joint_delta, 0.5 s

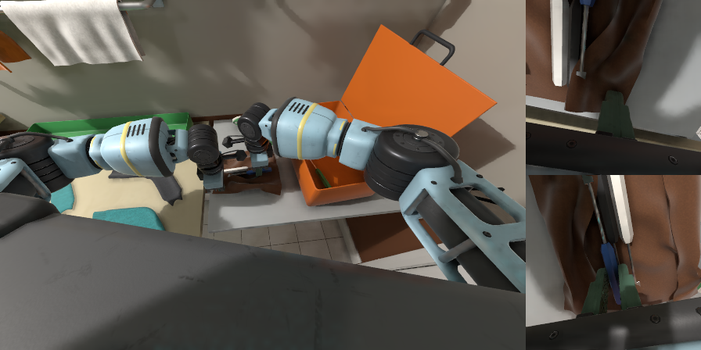R joints 105 -7 -99 61 84 -79 -40, 516 82 806, -1 -1 -100, 94 33 -1, 15. L joints 92 45 -87 113 69 -84 -5, 434 194 794, 0 0 -100, -96 -29 0, 0. Torso joints 415. Base. Head 9 57. Camera 178 11 1308, 53 9 -84, 16 -99 0

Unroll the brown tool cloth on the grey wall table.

R503512502512500497500494 L499501500500499501499501 B500500500 E500500
